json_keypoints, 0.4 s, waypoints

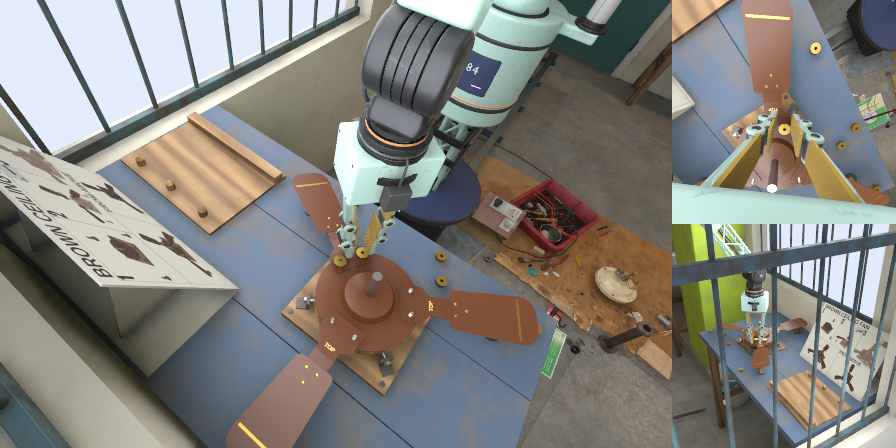R 887 83 95, -1 0 -100, -77 64 1, 28. Camera 1220 198 610, -53 -27 -81, -59 80 12
{"arm": {"points": [888.2, 82.8, 214.7, 905.8, 68.2, 94.5, 868.9, 98.6, 94.9]}}

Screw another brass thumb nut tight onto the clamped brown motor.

{"arm": {"points": [903.4, 103.0, 214.6, 921.5, 88.1, 94.6, 885.9, 117.7, 94.5]}}
